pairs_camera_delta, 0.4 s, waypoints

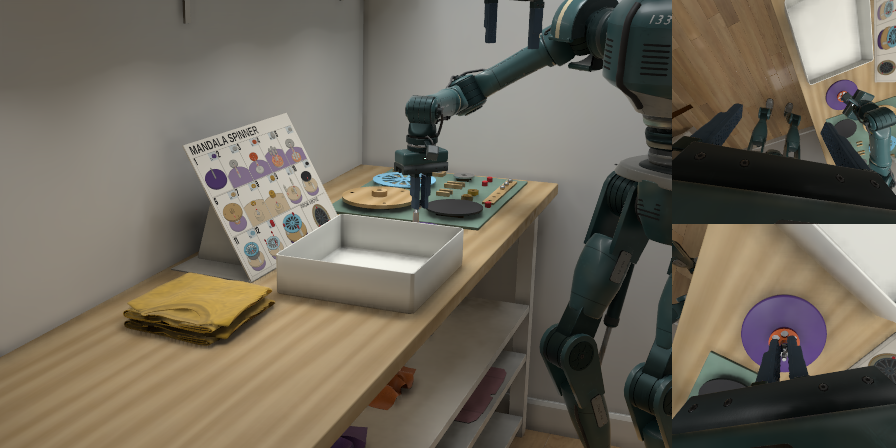R 187 -47 2237, -1 96 28, -91 11 -39, 12. L 326 -343 1870, 0 96 28, -52 -24 82, 110. Base. Camera 668, 0 -96 -28

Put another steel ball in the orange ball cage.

R: position x=-1 y=+30 z=+15 grip=-12 | L: position x=+0 y=+0 z=+0 | base forward=+0 left=+0 turn_left=+0.0
